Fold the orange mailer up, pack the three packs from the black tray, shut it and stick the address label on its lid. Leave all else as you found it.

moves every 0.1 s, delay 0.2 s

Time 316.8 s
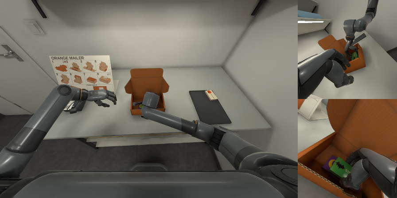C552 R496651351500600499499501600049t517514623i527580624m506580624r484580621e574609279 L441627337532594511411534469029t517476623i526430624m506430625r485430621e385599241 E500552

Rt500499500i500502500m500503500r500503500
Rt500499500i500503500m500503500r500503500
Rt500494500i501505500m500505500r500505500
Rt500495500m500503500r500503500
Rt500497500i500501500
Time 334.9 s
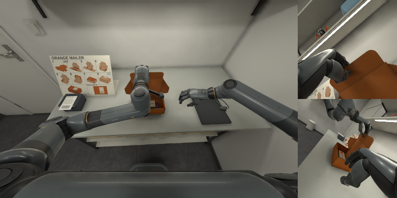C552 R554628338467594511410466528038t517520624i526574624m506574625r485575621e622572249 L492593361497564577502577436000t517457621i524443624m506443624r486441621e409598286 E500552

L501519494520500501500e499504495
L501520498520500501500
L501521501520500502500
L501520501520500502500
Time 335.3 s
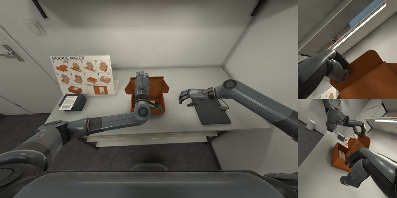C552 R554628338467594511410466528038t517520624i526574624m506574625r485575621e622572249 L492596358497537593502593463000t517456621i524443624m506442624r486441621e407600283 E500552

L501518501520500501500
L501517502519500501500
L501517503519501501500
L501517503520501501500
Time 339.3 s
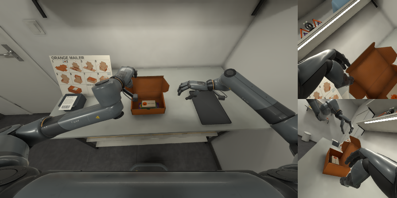C552 R552622350451587500418453532044t517517624i526577624m506577625r485577621e617580259 L475592348508588548474548416035t517478623i526428625m506427624r485427621e387587271 E500552

R495492523492500512500t500498500r500502500e482507527 L476508507480518503500t500503500i500498500m500497500r500497500
R494493522493500513500t500496500i500504500m500504500r500504500e481506526 L477510508487517493500t500503500i500497500
R494493520493500513500t500498500i500502500m500502500r500502500 L478513509494515483500t500503500m500498500r500498500
R493494517493500512500t500496500i500504500m500504500r500504500 L477516511498513478500t500504500i500496500m500496500r500496500e493498479
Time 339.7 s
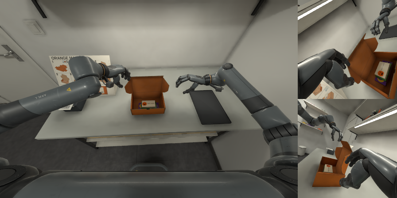C552 R549618360434575490428442538051t517513624i527580624m506581625r484581621e609585271 L464595350512598517448521417039t517481623i526426625m506425624r485425621e375566266 E500552

R493496516493500511500t500498500i500501500m500501500r500501500 L476518515499512476500t500502500i500498500m500498500r500498500e500524487
R493498515493500512500t500495500i500504500m500504500r500504500 L478522519499512475500t500505500i500495500m500495500r500495500e510550497
R493499515493500512500t500498500i500501500m500501500r500501500 L480524520499512475500t500502500i500498500m500499500r500498500e521562506
R492500513493500511500t500496500i500504500m500504500r500504500 L483523519499513475500t500507500i501494500m500494500r499494500e530560515
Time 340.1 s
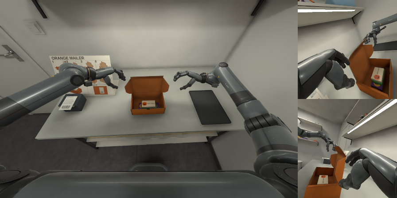C552 R546615368422560482439434545057t516510624i527583625m506584625r484584621e600588282 L455602356546588508442537427046t517484623i526422625m506422625r485422621e373566258 E500552

R492500510494499510500m500503500 L486522518500514475500t500502500i500499500m500499500r500499500e536549524
R489500508496499507500i500503500 L490519516500514475500t500507500i501494500m500493500r499494500
R485501507 L493518515499513476500t500501500i500499500m500499500r500499500
R482502505 L502515513499509481500t500505500i501495500m500495500r500495500
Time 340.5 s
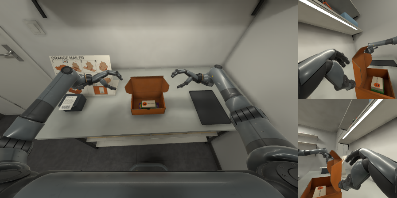C552 R542614372413544476450430551065t516506624i527587625m506588625r484588621e590588290 L449610364577564495447559439055t516489623i527418625m506418625r484417621e385591264 E500552

R479503504 L512511511500506489500m500497500
R477503501 L528508510500503496500
R477504500 L540505510
R485503500 L530503507r500499500
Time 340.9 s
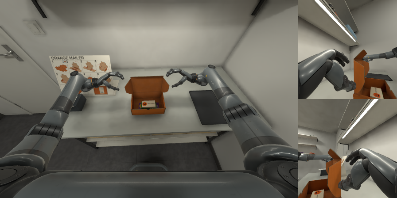C552 R533615375413543476451430551066t516506624i527588625m506588625r484588621e585589293 L452615369589543485456571445065t516494623i527413625m506413625r484413621e400598278 E500552

hold
L500500500
hold
hold
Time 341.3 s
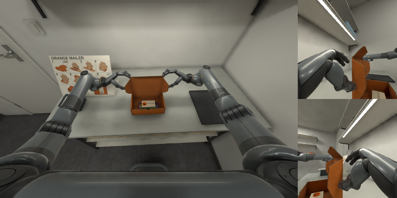C552 R528617375413543476451430551066t516506624i527588625m506588625r484588621e583590293 L462616372589543484456570445066t516494623i527412625m506412625r484412621e406600282 E500552

hold
R501500500
hold
hold
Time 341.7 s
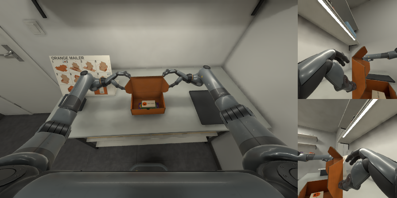C552 R528616375413543476451429551066t516506624i527588625m506588625r484588621e583590293 L462616372589544485456570444066t516494623i527412625m506412625r484412621e406600282 E500552

R492500498 L508500501
R485500495 L517500501
R483501492e506507491 L520500497e501503498
R485501491 L518500494
R484500492 L518500494
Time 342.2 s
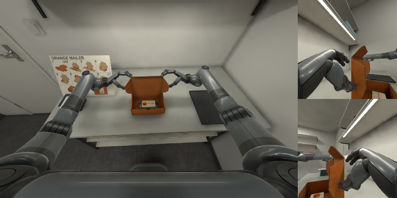C552 R526616374413543476451429551066t516506624i527588625m506588625r484588621e583592292 L464616372589544485456570444066t516494623i527412625m506412625r484412621e407600282 E500552

R483500495 L518500496t501500500
R488500497 L511500498
Rt501501500 Lt501498501
Rt501502500 L502500500
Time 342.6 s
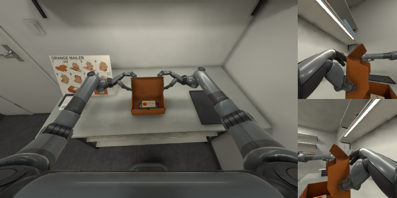C552 R518617371413543476451430551068t516504623i527588625m506588625r484588621e585594289 L473616370589544485456570444068t516496623i527412625m506412625r484412621e407602280 E500552

Lt501497501
Rt501502500
Rt501503500 Lt502497500
R500501495504499501500 L502501494505501499500t502497500
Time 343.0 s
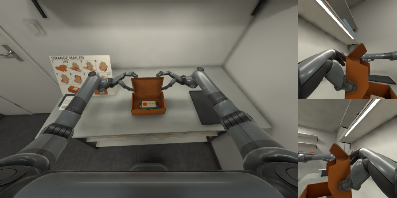C552 R517617371413543476451430551068t516504623i527588625m506588625r484588621e585595289 L474616370589544484456570444068t516496624i527412625m506412625r484412621e407602280 E500552

R501502486512497502500t501503501 L503503486512504498500t502496500
R501504480516495503500t501503501 L503504481516506498500
R501505481517494504500 L503504481517506499500
R500507483517493503500 L503506483517506500500t500498500
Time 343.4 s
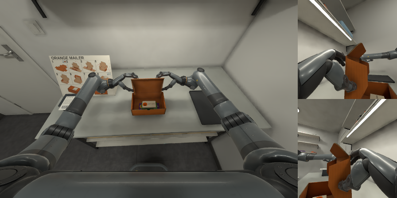C552 R517617368413544478450425544067t517505623i527588625m506588625r484588621e585596287 L475616367589544486455575452066t517495624i527412625m506412625r484412621e408604279 E500552

R500508484518493502500e498503498 L502508484517506500500
R500510485518493502500t499501500e498501499 L502510485518507500500
R501511485517493502500i500498501 L502510486518507500500
R502512486517494501500t498500500 L501511487517507501500t499500500
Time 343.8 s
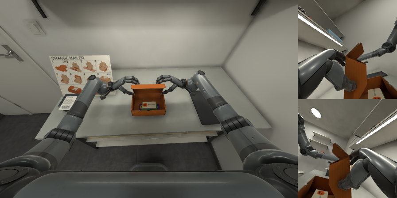C552 R518619362413546481450416522066t519506624i527589624m506588625r484588621e585599285 L475618361588547489452584474065t518494624i527412625m506412625r484412621e409606277 E500552

R502513487518494500500i500497501 L500513487517507502500e500500500
R501510491513495500500t497500500i500496500 L500510490513505501500
R501504496506497500500t498503500i500499500m500499500r500496500 Lt498500500
R500501500t499507500i500499500m500498500 Lt498500500
